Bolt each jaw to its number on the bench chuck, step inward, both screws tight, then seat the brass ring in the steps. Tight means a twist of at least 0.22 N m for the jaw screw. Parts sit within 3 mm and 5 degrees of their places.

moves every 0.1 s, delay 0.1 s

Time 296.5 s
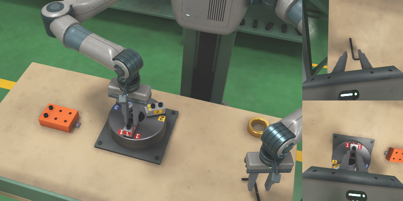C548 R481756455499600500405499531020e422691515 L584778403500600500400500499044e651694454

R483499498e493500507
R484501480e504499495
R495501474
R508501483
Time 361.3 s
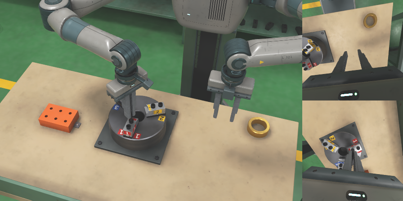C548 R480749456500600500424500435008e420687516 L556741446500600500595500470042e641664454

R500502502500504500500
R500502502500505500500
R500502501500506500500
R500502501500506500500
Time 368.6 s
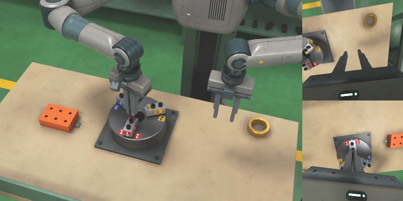C548 R482746456500600500416500554008e421684516 L556741446500600500595500470042e641664454

R521498517500462499500
R526499522500453499500
R528498524500449500500
R530498524500447500500
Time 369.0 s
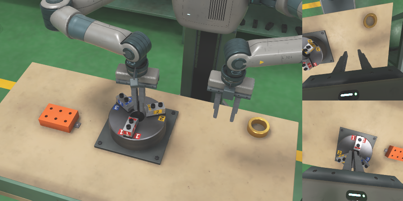C548 R489746462500600500401500514008e422685515 L556741446500600500595500470042e641664454

R530498524500446500500
R529498524501446500500e509500491
R528498523501448500500
R524498520500455500500
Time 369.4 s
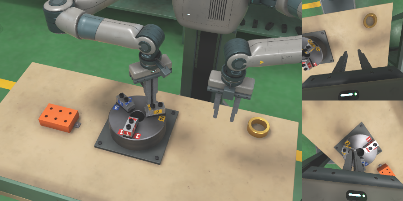C548 R498745469500600500412500453008e425685512 L557741446500600500595500470042e641664454

R519500516500465500500
R512504511500478499500
R506507506501488499500
R502507503
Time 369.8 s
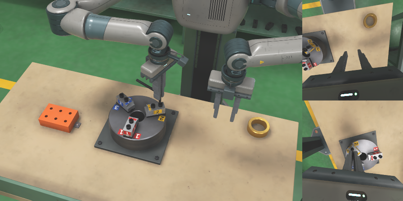C548 R505746474500600500436500423008e427686509 L557741446500600500595500470042e641664454

hold
hold
hold
hold
hold
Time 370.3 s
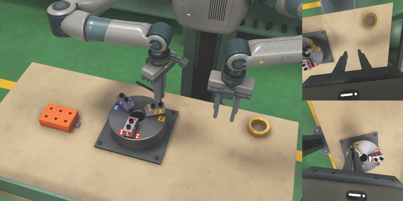C548 R505748474501600500438501422008e428687509 L556741446500600500595500470042e641664454

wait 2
R500500501
hold
R500502501
R500503501
R500503501
R500502501500501501500
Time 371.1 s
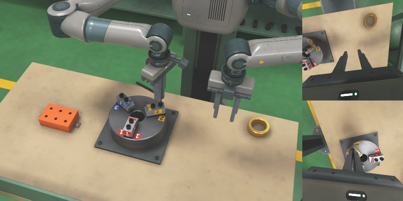C548 R505749474501600501438501422008e427688509 L557741446500600500595500470042e641664454

R500501501500502501500
R500501501499504500500
R500501501500505500500
R500501502500506500500
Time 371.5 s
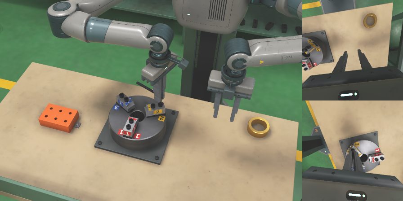C548 R505749474500600500435500424008e428688509 L557741446500600500595500470042e641664454

R500501501500506500500
R500501502500506500500
R500501501500506500500
R500500502500507500500
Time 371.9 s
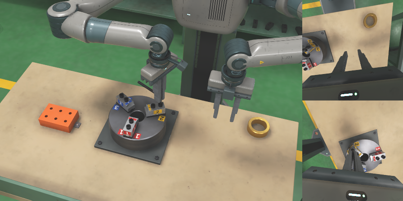C548 R505749474500600500430500428008e428688509 L557741446500600500595500470042e641664454

R501500502500507500500
R501500502500508500500
R501500502500508500500
R501500502500509500500
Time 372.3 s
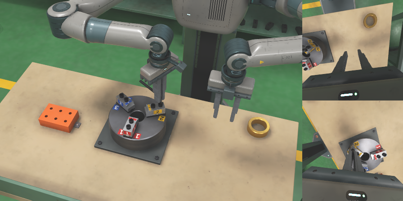C548 R505750474500600500425500434008e428688509 L556741446500600500595500470042e641664454

R501500502500509500500
R500500502500509500500
R500500502500509500500
R500499501500509500500
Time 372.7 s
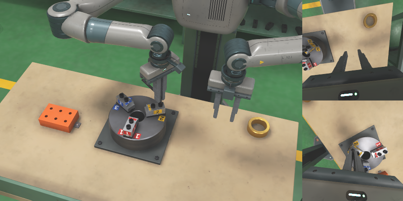C548 R505750474500600500419500442008e428688509 L557741446500600500595500470042e641664454

R500499501500507500500
R500499501500505500500
R500499501500504500500
R500499501500504500500
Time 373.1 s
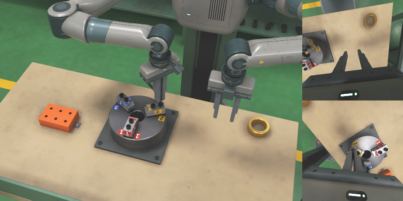C548 R505750474500600500415500447008e428688509 L557741446500600500595500470042e641664454

R500499501500504500500
R500499501500504500500
R500499501499504500500
R500499502499504500500
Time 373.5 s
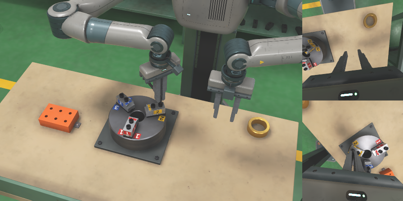C548 R505750474500600501413500450008e428688509 L557741446500600500595500470042e641664454

R500499502499504500500
R500499501500504500500
R500499501500500500500
hold
